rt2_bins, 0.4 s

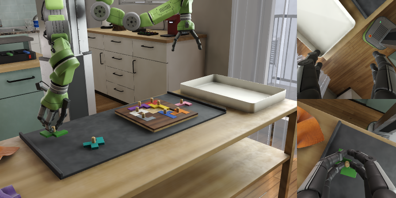R 325 -471 62, -38 -8 -92, -19 98 -1, 0, tips 18 -4 146, 18 9 147, -18 14 147, -18 -11 147. L 401 407 216, 9 -7 -99, -85 -52 -4, 126, tips 18 74 147, 18 -74 147, -18 -74 147, -18 74 147. Base. Camera 1186 -1064 484, -55 77 -32, 82 58 -2

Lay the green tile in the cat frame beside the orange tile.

0 138 145 157 131 129 164 255 128 128 128 128 128 128 128 128 128 128 128 128 128 128 128 128 128 128 0 128 128 128 128 128 128 128 128 128 128 128 128 128 128 128
